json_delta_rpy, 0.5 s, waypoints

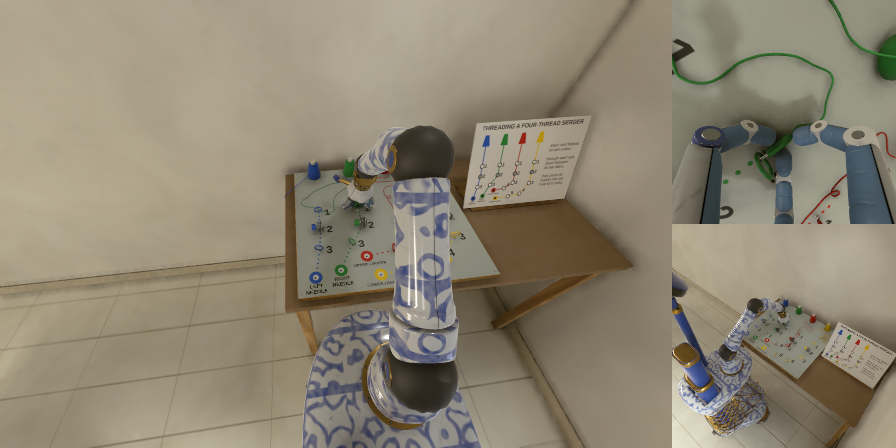R 642 -8 785, 33 1 -94, 47 -87 16, 22, tips 0 -19 133, 17 10 132, -16 10 133. Base. Head -6 51. Camera 15 142 1457, 62 -7 -78, -11 -99 0

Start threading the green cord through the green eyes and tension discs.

{"arm": {"position": {"x": 3.7, "y": -1.0, "z": -0.3}, "rotation": {"roll": 0.2, "pitch": -3.3, "yaw": -1.3}, "thumb": {"thumb_x": 0.0, "thumb_y": -0.1, "thumb_z": -0.1}, "index": {"index_x": 0.2, "index_y": 0.0, "index_z": -0.1}, "middle": {"middle_x": -0.2, "middle_y": 0.0, "middle_z": -0.1}}, "base": {"forward": 0.2, "left": 0.0, "turn_left": 0.0}, "head": {"pan": 0.1, "tilt": 0.0}}
